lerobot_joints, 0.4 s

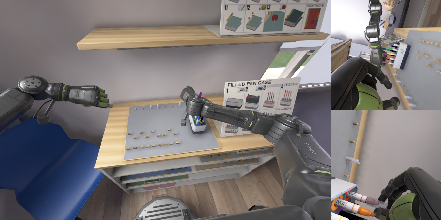R joints 63 42 -77 107 4 -76 14, 598 -234 151, 51 -69 -51, 81 59 2, 1, tips 19 31 126, 22 52 122, 5 44 112, -9 34 64, -20 35 59. L joints 70 60 -64 90 133 -63 -104, 515 196 224, 47 -43 -78, 38 89 -26, 5, tips 22 -31 124, 21 -64 125, 5 -37 69, -9 -34 64, -20 -36 59. Torso joints 395. Base. Camera 102 -9 585, 69 -9 -72, -13 -99 0
{"right_j1.pos": 63.1, "right_j2.pos": 42.4, "right_j3.pos": -76.5, "right_j4.pos": 106.9, "right_j5.pos": 4.0, "right_j6.pos": -75.9, "right_j7.pos": 13.6, "right_grip.pos": 1, "right_thumb_x.pos": 18.9, "right_thumb_y.pos": 31.5, "right_thumb_z.pos": 125.9, "right_index_x.pos": 21.6, "right_index_y.pos": 51.7, "right_index_z.pos": 122.2, "right_middle_x.pos": 5.0, "right_middle_y.pos": 43.9, "right_middle_z.pos": 112.0, "right_ring_x.pos": -9.1, "right_ring_y.pos": 34.4, "right_ring_z.pos": 64.2, "right_little_x.pos": -20.1, "right_little_y.pos": 34.8, "right_little_z.pos": 58.9, "left_j1.pos": 69.8, "left_j2.pos": 59.9, "left_j3.pos": -64.3, "left_j4.pos": 90.2, "left_j5.pos": 133.2, "left_j6.pos": -62.5, "left_j7.pos": -104.0, "left_grip.pos": 5, "left_thumb_x.pos": 22.0, "left_thumb_y.pos": -31.0, "left_thumb_z.pos": 124.4, "left_index_x.pos": 21.1, "left_index_y.pos": -63.7, "left_index_z.pos": 125.1, "left_middle_x.pos": 5.3, "left_middle_y.pos": -37.3, "left_middle_z.pos": 68.6, "left_ring_x.pos": -9.0, "left_ring_y.pos": -34.0, "left_ring_z.pos": 64.2, "left_little_x.pos": -19.9, "left_little_y.pos": -35.6, "left_little_z.pos": 58.7, "t1.pos": 395.2, "forward.pos": 0.0, "left.pos": 0.0, "turn_left.pos": 0.0}

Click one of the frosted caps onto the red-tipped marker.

{"right_j1.pos": 61.3, "right_j2.pos": 42.1, "right_j3.pos": -77.2, "right_j4.pos": 105.6, "right_j5.pos": 2.3, "right_j6.pos": -74.6, "right_j7.pos": 14.9, "right_grip.pos": 0, "right_thumb_x.pos": 20.6, "right_thumb_y.pos": 41.5, "right_thumb_z.pos": 123.2, "right_index_x.pos": 20.7, "right_index_y.pos": 44.5, "right_index_z.pos": 118.9, "right_middle_x.pos": 5.0, "right_middle_y.pos": 44.2, "right_middle_z.pos": 113.3, "right_ring_x.pos": -9.3, "right_ring_y.pos": 34.5, "right_ring_z.pos": 63.8, "right_little_x.pos": -18.9, "right_little_y.pos": 34.2, "right_little_z.pos": 59.7, "left_j1.pos": 69.8, "left_j2.pos": 59.6, "left_j3.pos": -64.4, "left_j4.pos": 89.8, "left_j5.pos": 133.2, "left_j6.pos": -62.7, "left_j7.pos": -104.0, "left_grip.pos": 5, "left_thumb_x.pos": 21.9, "left_thumb_y.pos": -30.9, "left_thumb_z.pos": 124.4, "left_index_x.pos": 21.8, "left_index_y.pos": -63.6, "left_index_z.pos": 125.7, "left_middle_x.pos": 5.4, "left_middle_y.pos": -37.3, "left_middle_z.pos": 68.6, "left_ring_x.pos": -9.1, "left_ring_y.pos": -33.4, "left_ring_z.pos": 64.5, "left_little_x.pos": -19.2, "left_little_y.pos": -35.2, "left_little_z.pos": 59.4, "t1.pos": 395.1, "forward.pos": 0.1, "left.pos": 0.1, "turn_left.pos": 0.0}
